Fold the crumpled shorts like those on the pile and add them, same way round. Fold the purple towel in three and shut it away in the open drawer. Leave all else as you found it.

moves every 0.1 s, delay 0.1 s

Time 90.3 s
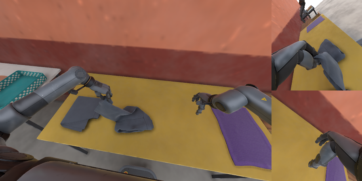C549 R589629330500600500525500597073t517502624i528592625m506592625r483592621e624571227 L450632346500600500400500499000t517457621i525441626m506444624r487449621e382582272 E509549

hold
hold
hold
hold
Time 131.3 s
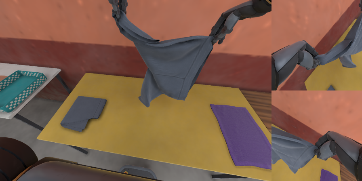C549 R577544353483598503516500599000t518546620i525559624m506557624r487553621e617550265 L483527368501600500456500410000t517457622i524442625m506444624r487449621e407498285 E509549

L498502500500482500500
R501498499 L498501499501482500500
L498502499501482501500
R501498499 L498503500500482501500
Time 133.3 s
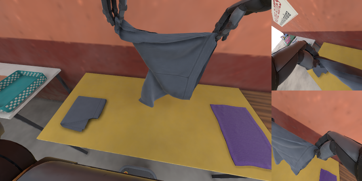C549 R579541352483599503516500599000t518546620i525559624m506557624r487553621e617548266 L482531369500600500579500438000t516457622i524442625m506444624r487449621e436486287 E509549

R502497499 L501501499500482501500
R502498499 L500501499500482500500
R501498500 L500500500500483500500
R501498499 L500500500500484500500
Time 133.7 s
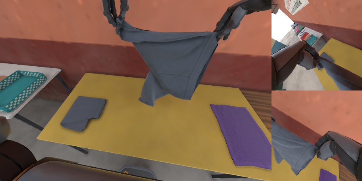C549 R580540352483598503516500599000t518546620i525559624m506557624r487553621e617548266 L482532369500600500592500462000t516457622i524442625m506444624r487449621e444487289 E509549

R501498499 L501500500500486500500
L501500499500488500500
R501499499 L501500499500490500500e512503503
R501499499 L500500499500492500500
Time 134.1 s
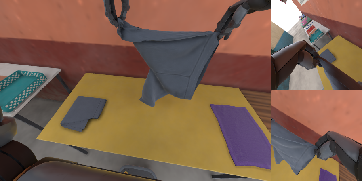C549 R580539352483598503516500599000t518546620i525559624m506557624r487553621e617548265 L483532368500600500598500481000t516457622i524442625m506444624r487449621e450489292 E509549

hold
hold
hold
hold
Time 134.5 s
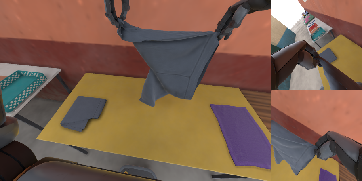C549 R580539352483598503516500599000t518546620i525559624m506557624r487553621e617547265 L483532368500600500599500486000t516457622i524442625m506444624r487449621e452490292 E509549

hold
hold
hold
hold
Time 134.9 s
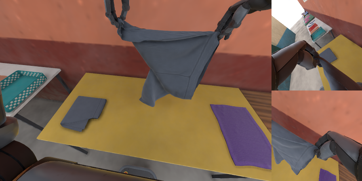C549 R580539352483598503516500599000t518546620i525559624m506557624r487553621e617547265 L483532368500600500599500486000t516457622i524442625m506444624r487449621e452490292 E509549

hold
hold
hold
hold
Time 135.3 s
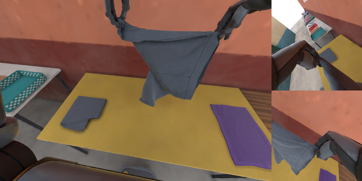C549 R580539352483598503516500599000t518546620i525559624m506557624r487553621e617548265 L483532368500600500599500486000t516457622i524442625m506444624r487449621e452490292 E509549

hold
hold
hold
hold
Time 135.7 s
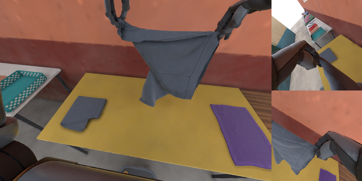C549 R580539352483598503516500599000t518546620i525559624m506557624r487553621e617547265 L483532368500600500599500486000t516457622i524442625m506444624r487449621e452490292 E509549

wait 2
R499499499 L498499499500501500500
R497499498 L497499499500503500500
R495499497e499503502 L496499499500505500500
R495499496 L495500498500506500500
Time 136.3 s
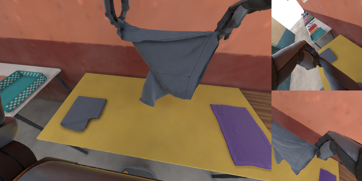C549 R580539352483598503516500599000t518546620i525559624m506557624r487553621e617547265 L482532368500600500599500484000t516457622i524442625m506444624r487449621e451489292 E509549

R495500496 L495501498500506500500
R494501495 L495501498500506500500
R494501495 L495501499500507500500
R494502495 L495501499500508500500
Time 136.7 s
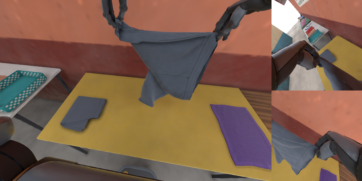C549 R578540350483599503516500599000t518546620i525559624m506557624r487553621e617548265 L481532368500600500597500475000t516457622i524442625m506444624r487449621e447488291 E509549

R493503495 L495502498501509500500
R492504494500500499500 L494503497501509500500
R492504493 L493504497500510500500e486496493
R491505493 L493505497500511500500e485496493
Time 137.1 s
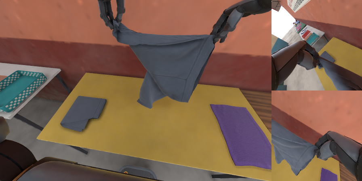C549 R575541348484599503516500599000t518546620i525559624m506557624r487553621e617549265 L478534368500600500593500462000t516457622i524442625m506444624r487449621e441487289 E509549

R491507493 L493506497500511500500e483498494
R491508493 L493507497500512500500e481500494
R490510492 L493508498500513500500
R490510491 L492510497500513500500e475505498
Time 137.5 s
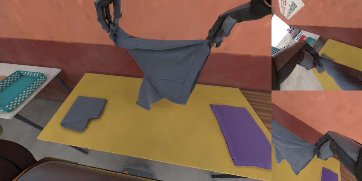C549 R571545346484599503516500599000t518546620i525559624m506557624r487553621e618550263 L476537367500600500585500447000t516457622i524442625m506444624r487449621e434486286 E509549

R490512491499500499500 L492511496500514500500e471509500
R489513491 L492512496500514499500
R489514490 L492512496500514499500
R490515490 L493513496500515500500
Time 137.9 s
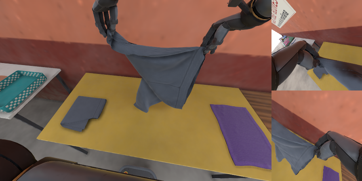C549 R567550342485599502516500599000t518546620i525559624m506557624r487553621e619552262 L472541365500600500572500431000t516457622i524442625m506444624r487449621e423489285 E509549

R490516489 L494514496500515500500
R491516489500500500500 L494515496500514500500
R491516490500500499500 L493515496500514500500
R490517490e501508496 L493515496500515500500e474518498
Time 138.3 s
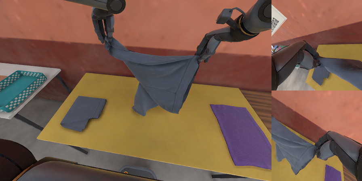C549 R562557338485599502517500599000t518546620i525559624m506557624r487553621e620555258 L470548364500600500555500416000t516457622i524442625m506444624r487449621e413493283 E509549

R489519489 L493517496500515499500
R489521488500500499500 L492520495500514499500
R490524486 L493523492500514500500
R490527485499500499500 L495526489501515500500
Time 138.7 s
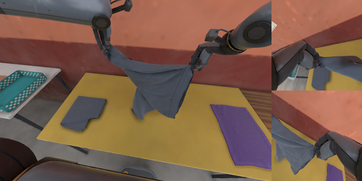C549 R558565333487599502517500599000t518546620i525559624m506557624r487553621e621558256 L467555362500600500535500406000t516457622i524442625m506444624r487449621e403500282 E509549

R490530484 L495530488501515499500
R489533484500500499500 L495533489500514499500
R489534486500500499500e502512490 L494534490500514500500
R491535487499500499500e501513491 L495535491500514500500e482523495
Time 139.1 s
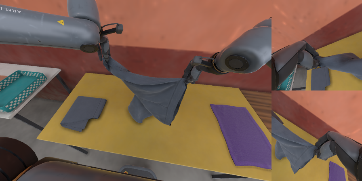C549 R553579327488599502517500599000t518546620i525559624m506557624r487553621e623561251 L464568358500600500514500401000t516457622i524442625m506444624r487449621e394508279 E509549

R493535489499500499500 L497535492500515499500e483525496
R495534491500499498500 L498534493500514499500e487521497
R497531495 L498532496500512500500
R499530499500500499500 L499531499500511500500
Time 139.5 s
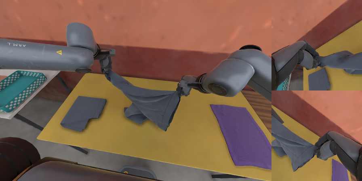C549 R550594322491600502516500599000t518546620i525559624m506557624r487553621e623566247 L463584354500600500492500400000t516457622i524442625m506444624r487449621e387518277 E509549

R500529504499500498500 L500531503500508500500
R500529510 L500530507500505500500e501510511
R500529516500500498500 L500530511500504499500
R501529519500500498500 L500530514500504499500
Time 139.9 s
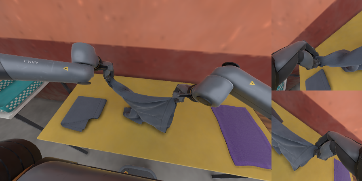C549 R550607324493600501516500599000t518546620i525559624m506557624r487553621e622571247 L462598356499600500480500402000t516457622i524442625m506444624r487449621e386522281 E509549

R501527522500500498500 L501530516500504500500
R501526524500500498500 L502529517500504500500
R501526527500500498500 L502528519500504499500
R501526527500500498500e487517515 L501527520500504499500
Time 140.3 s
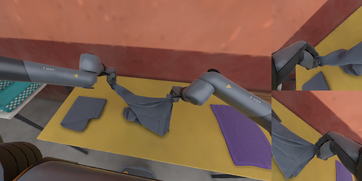C549 R550619333496600500516501599000t518546620i525559624m506557624r487553621e618577252 L463611362499600500474499404000t516457622i524442625m506444624r487449621e390525288 E509549

R501525527500500498500e487516514 L501527519501504500500e512509519
R502524526500500498500e488513513 L501526518501504500500e513510519
R502522525501500498500 L502525517e511512517
R502521524 L502524517500502500500e511514516
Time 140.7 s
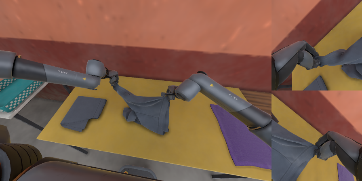C549 R551630345499600499516501599000t518546620i525559624m506557624r487553621e613583259 L464623370499600500468500405000t516457622i524442625m506444624r487449621e395529297 E509549

R503520524 L503523517500502500500e512515516
R504520525 L503523517501502500500e512516515
R504519525 L504522518
R504518525 L504521518500502499500
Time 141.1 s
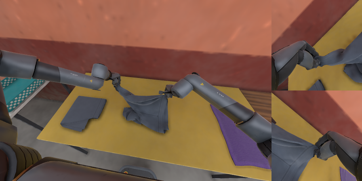C549 R552639356500600500516500599000t518546620i525559624m506557624r487553621e608587264 L465633378499600500465499406000t517457622i524442625m506444624r487449621e401535304 E509549

R504516524 L504520517
R503516523 L503519516501501500500
R504515522 L503517515501501500500
R504513522 L504515515
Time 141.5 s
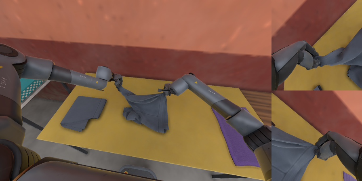C549 R554647367500600499516501599000t518546620i525559624m506557624r487553621e602589270 L467642385500600500463500407000t517457622i524442625m506444624r487449621e406542309 E509549

R504512520 L504514515500501500500
R503510520 L504513514500502500500
R504509519 L503512513
R504508517 L503511512501501500500
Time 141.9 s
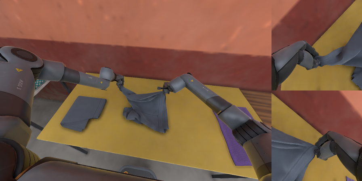C549 R556653376500600499516501599000t518546620i525559624m506557624r487553621e597590275 L469649392500600499461499408000t517457622i524442625m506444624r487449621e413547313 E509549

R503508515 L503510511
R502507515 L503509510
R503506514 L503508509500501500500
R503505512e491493511 L503507509
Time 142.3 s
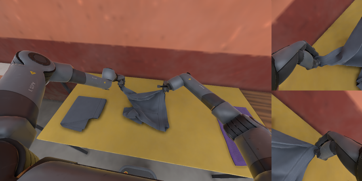C549 R557657383499600500516501599000t518546620i525559624m506557624r487553621e591589280 L470654397500600500460500408000t517457622i524442625m506444624r487449621e418552316 E509549

R502504511 L502505508
R503503509 L501504506
R501502504 L501503503
hold
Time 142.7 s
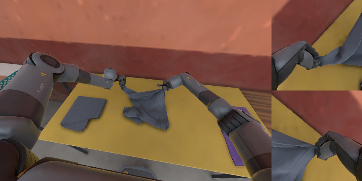C549 R558659388499600499516501599000t518546620i525559624m506557624r487553621e587588284 L471657400500600500459500409000t517457622i524442625m506444624r487449621e423554317 E509549

hold
hold
hold
hold
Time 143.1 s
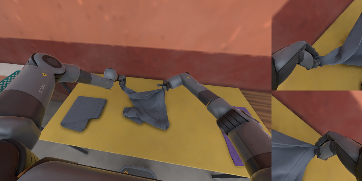C549 R558659388499600500516500599000t518546620i525559624m506557624r487553621e587588284 L471657400500600500459500409000t517457622i524442625m506444624r487449621e423554318 E509549

R501500501
hold
hold
R500499500
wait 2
L499501500i498519492
L499502500t503485494i499514495m500505498r500498500
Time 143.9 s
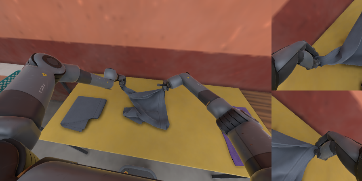C549 R558659389499600500516500599000t518546620i525559624m506557624r487553621e587588284 L471657400500600500459500409000t517457622i524442625m506444624r487449621e423554318 E509549

L500503500t501498500i500505498m500501500r500495500
L501503500t500507501i500500499m500497500r499492500
L500503500500501500500t500511501i500497499m500495500r499492500
L500503500t500508501i500500499m500497500r500496500
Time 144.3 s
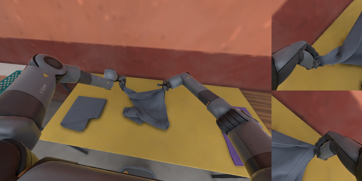C549 R558659389499600500516500599000t518546620i525559624m506557624r487553621e587588284 L471658401500600500459500409001t517459623i525441625m506443624r487445621e424555318 E509549

L500503500t500511501i501494500m500494501r499494500
L500503500t500505501i500496500m500497501r500496500
L500503500t500506500i501491500m500493500r499492500
L500503500t500501500i500498500m500498500r500497500
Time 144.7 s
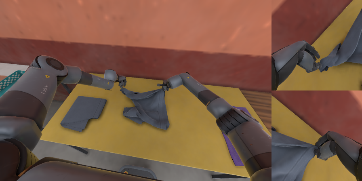C549 R558659389499600500516500599000t518546620i525559624m506557624r487553621e587588284 L471660401500600500459500409018t517471624i525436625m506437625r486437621e424557318 E509549

L500502500t500505500i501495500m500493500r499494500
Lt500502500i500499500m500498500r500498500
L500501499t500507500i501494500m500493500r499493500
Lt500501500i500499500m500499500r500499500
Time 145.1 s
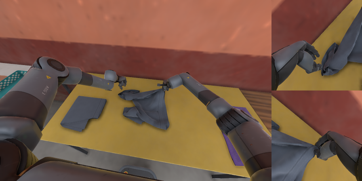C549 R558659389499600500516500599000t518546620i525559624m506557624r487553621e587588284 L471660401500600500459500409027t517475624i526431625m506431625r485431621e424557318 E509549

Lt500506500i501494500m500494500r499494500
Lt500501500i500499500m500499500r500499500
L501499500500502500500t500507500i501494500m500493500r499494500
L501496498500504500500t500501500i500499500m500499500r500499500
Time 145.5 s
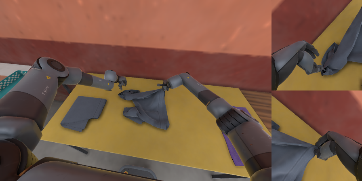C549 R558659389499600500516500599000t518546620i525559624m506557624r487553621e587588284 L471661401500600500459500409037t516480624i526427625m506427625r485426621e424558318 E509549

L502488493500506500500t500506500i501494500m500494500r499494500
L503479488500507500500t500501500i500499500m500499500r500499500
L504472484500508500500t500507500i501494500m500494500r499494500
L505471480500509500500t500502500i500499500m500499500r500499500
